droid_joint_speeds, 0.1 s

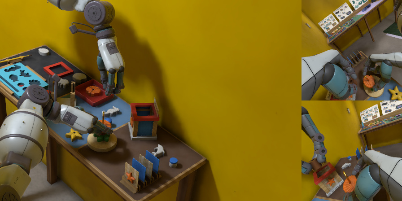R joints 35 15 -68 101 -32 -92 149, 623 74 85, 74 32 -59, 40 -92 0, 39, tips 22 17 153, 21 97 155, 9 56 78. L joints 96 47 -107 97 108 -40 -37, 658 117 204, 0 0 -100, -25 97 0, 11, tips 22 -40 153, 34 -72 155, 9 -71 154. Torso joints 561. Base. Camera 205 -1217 1166, 34 74 -58, 93 -35 10

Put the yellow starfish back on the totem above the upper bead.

[-0.06, 0.12, -0.02, 0.39, -0.04, -0.23, -0.10, 0.62, 0.000, 0.014, 0.000, 0.000, -0.012, 0.000, 0.000, -0.010, 0.040, -0.05, -0.12, -0.08, 0.01, -0.15, 0.15, 0.16, 1.00, 0.000, 0.000, 0.000, 0.000, 0.000, 0.000, 0.000, 0.000, 0.000, -0.002, 0.000, 0.000, 0.00]
